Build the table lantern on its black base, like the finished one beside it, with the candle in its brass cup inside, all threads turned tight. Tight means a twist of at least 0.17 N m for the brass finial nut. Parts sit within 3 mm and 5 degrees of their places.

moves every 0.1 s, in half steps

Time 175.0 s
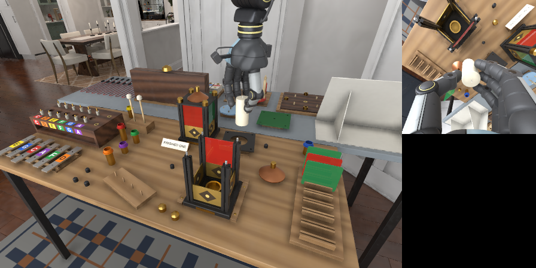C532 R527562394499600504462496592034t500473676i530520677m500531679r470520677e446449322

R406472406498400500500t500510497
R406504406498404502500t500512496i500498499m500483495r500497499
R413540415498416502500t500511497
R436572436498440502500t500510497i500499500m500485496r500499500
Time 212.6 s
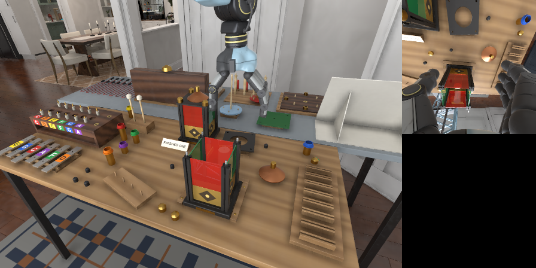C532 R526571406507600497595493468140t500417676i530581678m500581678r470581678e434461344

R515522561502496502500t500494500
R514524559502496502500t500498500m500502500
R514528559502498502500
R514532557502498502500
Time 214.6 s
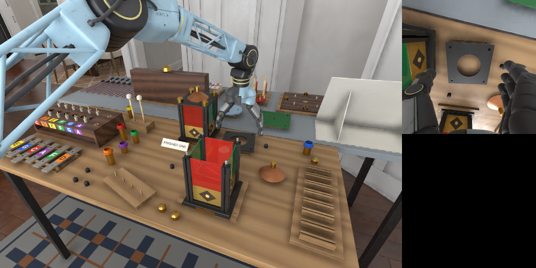C532 R535612443501600499597499475150t500412676i530585678m500586678r470586678e455504369

R500522500
R500514500
hold
hold
hold
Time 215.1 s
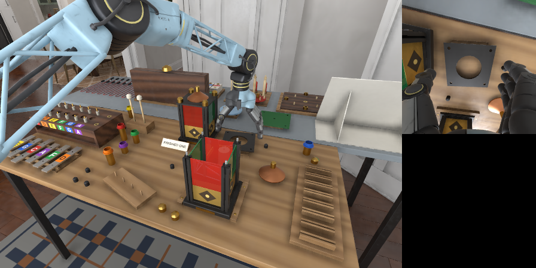C532 R535615443501600499597499475150t500412676i530585678m500586678r470586678e456505369

R499528496e495510507
R499552494
R499566494
R502556498
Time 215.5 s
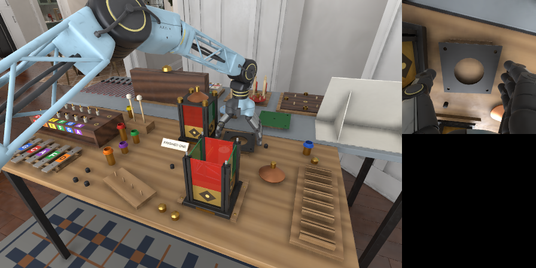C532 R535624442501600499597499475150t500412676i530585678m500586678r470586678e455509371

R502534498
hold
R500502500
hold
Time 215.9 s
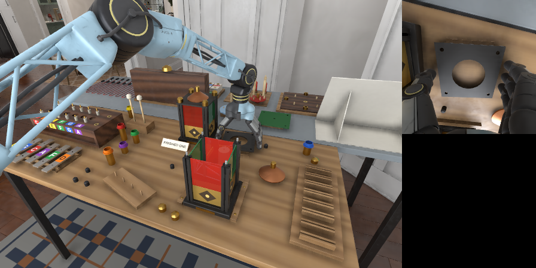C532 R535627442501600500597498475150t500412676i530585678m500586678r470586678e456511371

hold
hold
Rt500503500i500498500m500497500r500499500
Rt500506500i500494500m500494500r500495500
Rt500509500i500491500m500491500r500492500
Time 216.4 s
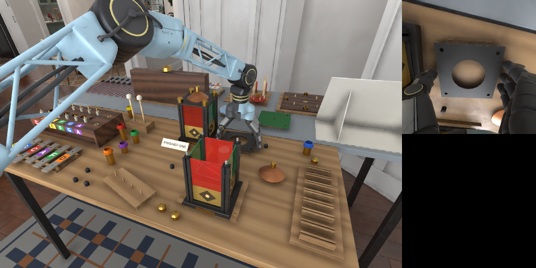C532 R535627442501600500597498475141t500417676i530581678m500581678r470582678e456511371

Rt500509500i500495500m500495500r500490500
Rt500502500i500495500m500495500r500496500
Rt500495500i500499500m500499500r500501500
Rt500508503i500494501m500494501r500496501
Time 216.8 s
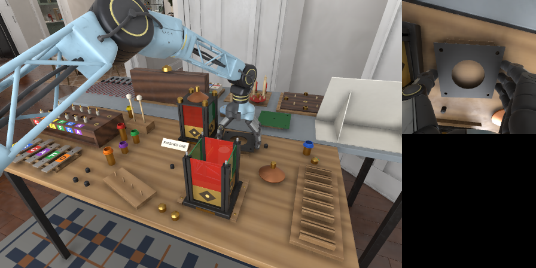C532 R535627442501600500597498475135t500418676i530576678m500576678r470577678e456511371

Rt500523504i500488502m500488502r500488502
Rt500535503i500481502m500481502r500481502
Ri500481502m500481502
Ri500480502m500480502r500482502
Rt500531502i500481502m500481502r500483502
Rt500529502i500483502m500483502r500485501
Rt500526503i500484502m500484502r500486502
R498486500t500523503i500486502m500486502r500488502
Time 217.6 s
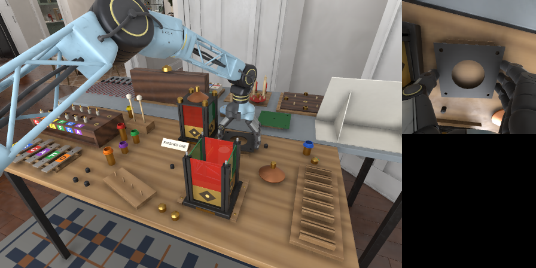C532 R535627442501600500597499475130t500421677i530574678m500574678r470574678e456511371

R498458500t500521503i500487502m500487502r500489502
R497420496t500519503i500488502m500488502r500490502
R497388490t500518502r500491501
R493370479i500489501m500489501
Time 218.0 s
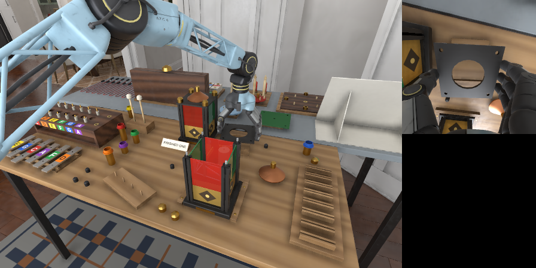C532 R535614442502600500597498475130t500420676i530574678m500574678r470574679e454503369

R487366467t500517502
R479372450500502500500t500517503i500490501m500490501r500492501
R471380437498504500500t500516503i500491502m500491502r500493501e451400452
R464392420498506500500t500515503i500492502m500492502r500494501e444398445
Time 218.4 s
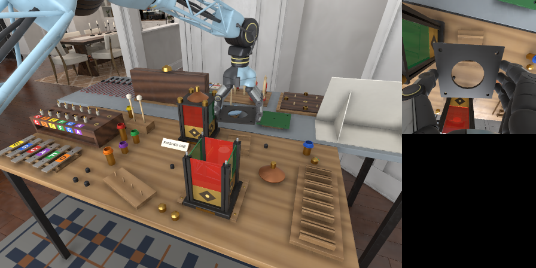C532 R532591435502600500597498474130t500420676i530574678m500574678r470574678e447483360

R460406405498506500500t500514503i500493502m500493502r500495501e442396435
R454424391498506502500i500493501m500493501e443398425
R449440382498508502500t500515503i500491501m500492501r500493501
R446460376498508502500t500518503i500490501m500490501r500492501
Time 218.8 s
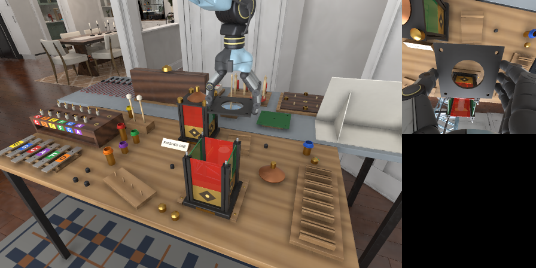C532 R522572413502600500595498470131t500420676i530574678m500574678r470574678e435463346

R444476373498508500500
R445490368498506500500
R443504369498506500500t500517503i500491501m500491501
R448518374496506503500
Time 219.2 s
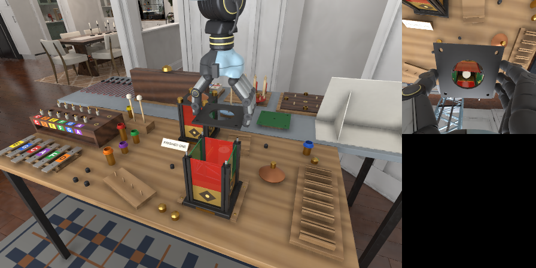C532 R512569387502600501594498465131t500420676i530574678m500574678r470574678e426447327

R449532384496506503500
R461542409t500515503i500492501m500492501r500494501
R473548441498502500500
R488538471
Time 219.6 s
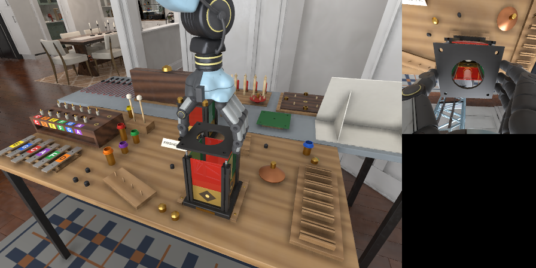C532 R503576368502600500593499463131t500420676i530574678m500574678r470574678e423441316

R497522490
Rt500514502i500493501m500493501
hold
hold
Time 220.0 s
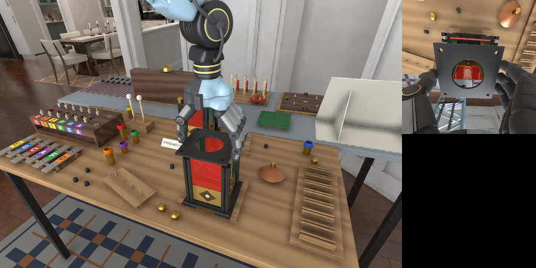C532 R503578367501600499593498463131t500420676i530574678m500574678r470574678e423441317

hold
R503502504
R505502507t500513503
R506504511500502500500
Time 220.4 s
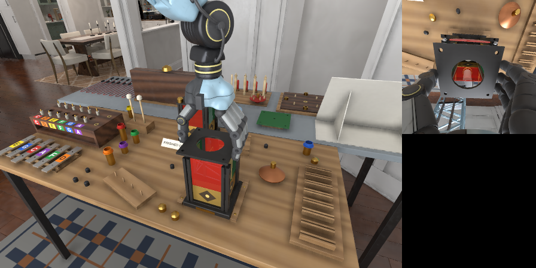C532 R504579368501600499593498463131t500419676i530574678m500574678r470574678e423442318

R506502511r500495501
R506502511502500500500t500514503
R506502511
R505502509
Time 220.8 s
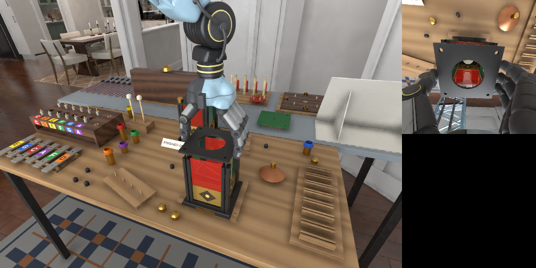C532 R505579370501600500593499462131t500420676i530574678m500574678r470574678e424443320

R505502509t500515503i500492501m500492501r500493501
R505504509
R503508506
R502510502
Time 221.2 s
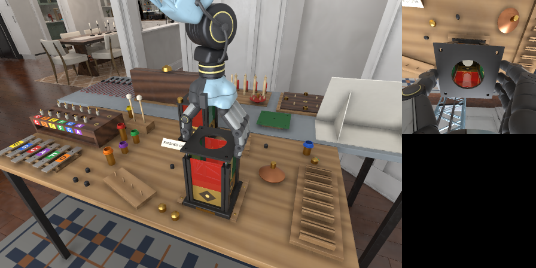C532 R505580372501600500593499462131t500420676i530574678m500574678r470574678e425444321

R500510500
R500510498502502500500
R498512500
R500512500
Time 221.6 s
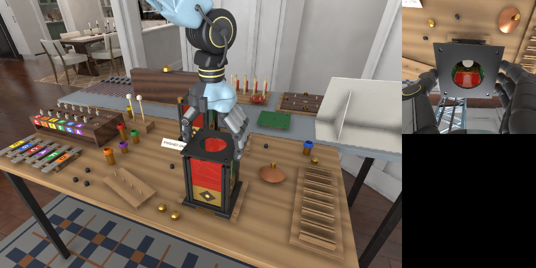C532 R505582372502600501592499461131t500420676i530574678m500574678r470574678e425444322

R500514500
R500514500
R500514500
R500512500
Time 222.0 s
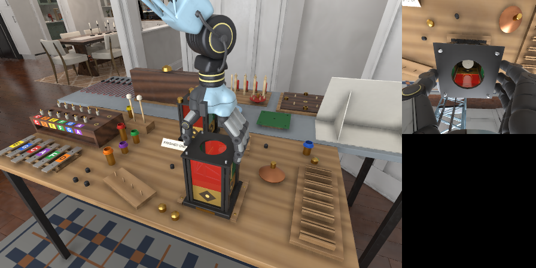C532 R505585372502600501592499461131t500420676i530574678m500574678r470574678e426445324

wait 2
R500502500
Rt500514502i500493501m500493501r500494501
hold
Rt500507502i500496501m500496501r500497501
Rt500501500i500499500m500499500r500499500
R500502500500500500500t500499500i500501500m500501500r500501500
hold
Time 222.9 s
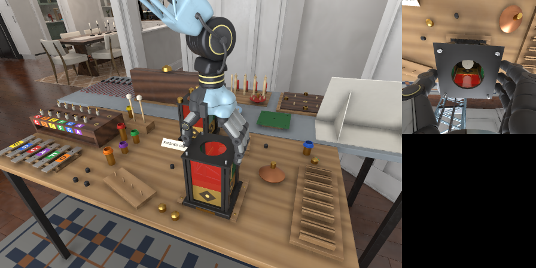C532 R505585372502600501592498461133t500418676i530575678m500575678r470575678e426446324

Rt500499500i500501500m500501500r500501500
Ri500501500m500501500r500501500
Rt500496500i500504500m500504500r500504500
Rt500495500i500508500m500508500r500507500
Rt500497500r500506500
Rt500500501
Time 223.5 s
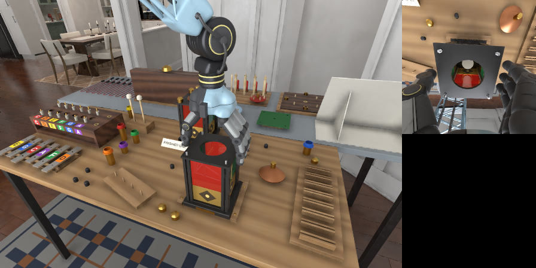C532 R505585372502600501592499461147t500413675i530583678m500583678r470582678e426446324

Rr500501500
Rt500501500
R500500500
hold
R500486500
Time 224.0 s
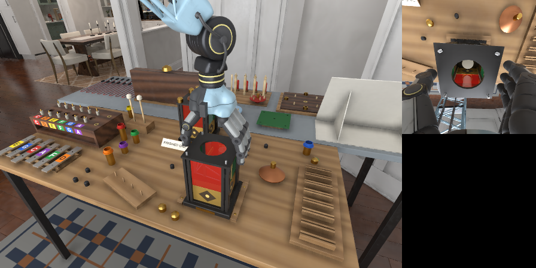C532 R505585372502600501592499461146t500414676i530584678m500584678r470583678e426445324

R500462498
R500452498
R500470498
hold
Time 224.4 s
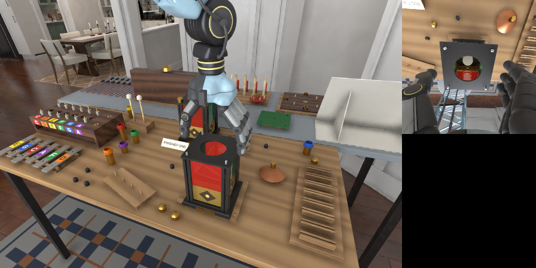C532 R505578372502600501592498461146t500414676i530584678m500584678r470583678e424443320

hold
R500502500
Rt500502500i500498500m500498500r500499500
R498494502500498500500t500505500i500494500m500494500r500495500
